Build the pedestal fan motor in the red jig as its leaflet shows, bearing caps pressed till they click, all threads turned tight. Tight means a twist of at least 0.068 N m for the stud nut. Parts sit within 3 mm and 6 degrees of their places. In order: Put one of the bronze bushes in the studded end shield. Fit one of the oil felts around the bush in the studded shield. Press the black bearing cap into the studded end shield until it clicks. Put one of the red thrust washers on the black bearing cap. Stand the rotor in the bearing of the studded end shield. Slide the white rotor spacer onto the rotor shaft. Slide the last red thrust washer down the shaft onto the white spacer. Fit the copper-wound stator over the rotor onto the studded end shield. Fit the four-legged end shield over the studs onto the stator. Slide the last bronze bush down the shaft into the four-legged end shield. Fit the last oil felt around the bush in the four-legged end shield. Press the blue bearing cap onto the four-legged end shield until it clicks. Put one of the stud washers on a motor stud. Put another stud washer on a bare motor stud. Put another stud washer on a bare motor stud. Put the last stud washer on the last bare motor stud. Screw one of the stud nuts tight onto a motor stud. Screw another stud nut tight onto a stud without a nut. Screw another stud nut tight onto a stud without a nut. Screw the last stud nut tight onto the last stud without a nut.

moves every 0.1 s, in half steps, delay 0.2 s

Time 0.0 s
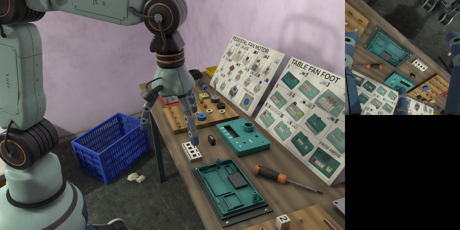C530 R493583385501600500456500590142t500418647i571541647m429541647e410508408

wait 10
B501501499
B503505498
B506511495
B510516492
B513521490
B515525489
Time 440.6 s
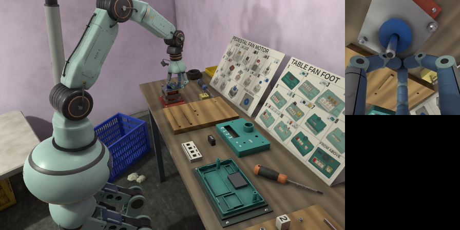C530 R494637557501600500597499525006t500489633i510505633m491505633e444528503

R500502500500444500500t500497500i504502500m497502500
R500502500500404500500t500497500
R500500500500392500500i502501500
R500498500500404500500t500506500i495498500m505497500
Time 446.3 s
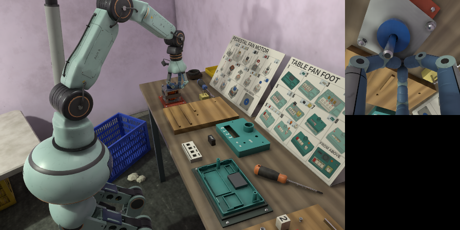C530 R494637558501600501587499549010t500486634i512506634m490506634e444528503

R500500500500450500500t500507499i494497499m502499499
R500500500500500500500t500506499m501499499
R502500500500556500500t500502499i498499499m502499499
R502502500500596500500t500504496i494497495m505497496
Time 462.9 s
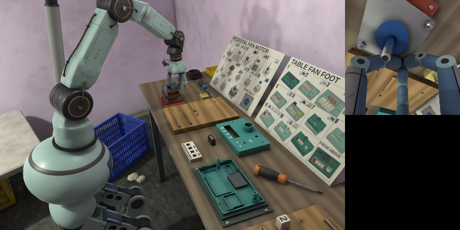C530 R494637557501600501594499534008t500488634i511506634m490506634e444528503

R500500500500452500500t500507499i494497499m506496499
R500500500500504500500t500506499
R500500500500554500500t500501499i498499499m502498498
R500502502500588500500t500504496i495497495m506496494
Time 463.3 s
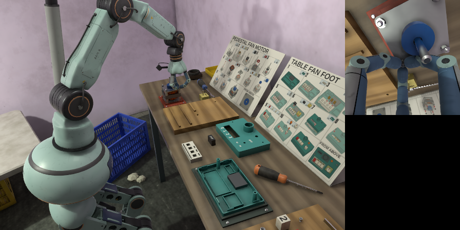C530 R494637557501600501559499580006t500490633i510505633m491506634e444528503

R500502502500602500500
R500502500500592500500t500503498i497499497m504498497
R500502500500548500500t500501500i499500500m501500500
R502502500500498500500t500499501i502501501m499501501
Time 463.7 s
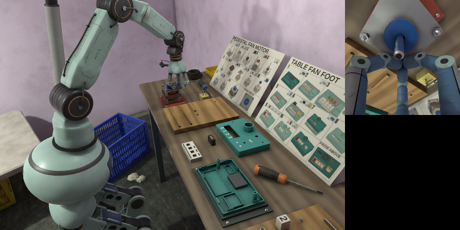C530 R494637557501600501596499528004t500490633i510505633m491505633e444528503

R502502500500446500500t500496501i504502501m497502501
R500502500500410500500m496502501
R500502500500398500500t500497500i502501500m497502500
R500500500500412500500t500506499i494498499m506497499
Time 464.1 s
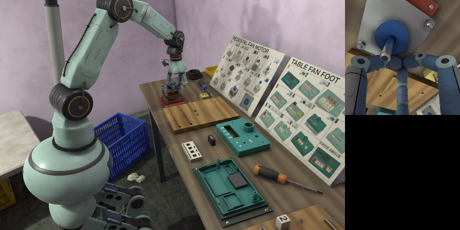C530 R494637557501600501594499533007t500489633i511506633m491506633e444528503

R500500500498452500500i494498499m506497499
R500500500498502500500i495498499
R500500502500554500500t500502498i497498498m503498497
R500502502502590500500t500504496i494497495m506496494
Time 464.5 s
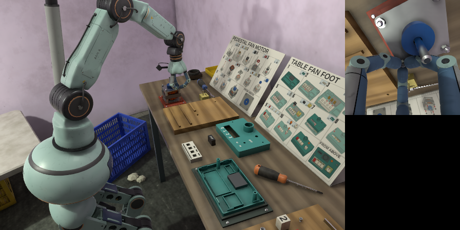C530 R494637557501600500560499580006t500490634i510506634m491506634e444528503

R500502502502602500500m505496495
R500502500500590500500
R500500500500550500500m507497495
R502500500500516500500
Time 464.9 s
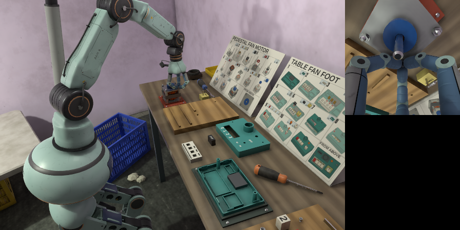C530 R494637557501600501596499528005t500490633i509506633m491505633e444528503

Rt500505496i494495495m508497494
hold
R500500500500498500500t500504497i495496496m506498496
R500500500500496500500t500501499i499499499m501500499
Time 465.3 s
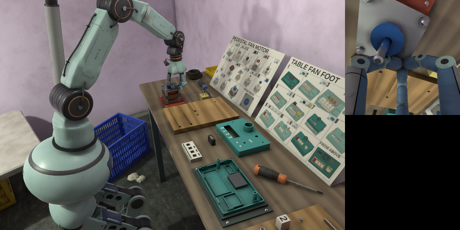C530 R494637557501600501599499514005t500490633i509506633m491504633e444528503

R500500500500482500500t500498500i502501500m498501500
R500500500500444500500t500497500i503502500m497502500
R500500500500410500500
R500500500500398500500t500498500i501501500
